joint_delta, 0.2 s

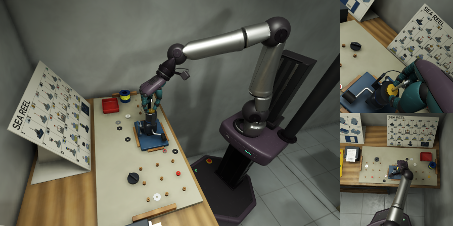R joints 58 11 23 97 25 43 -42, 492 -233 1028, 3 7 -100, 99 -13 2, 9, tips 13 30 124, 16 63 125, 6 45 63, -10 43 56, -22 42 51. Torso joints 576. Base. Camera 809 232 1484, -52 -57 -64, -79 61 9

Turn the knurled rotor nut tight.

R460473477530438444646491t509519494i503481493m500500500r500500499l501500500 B500500500
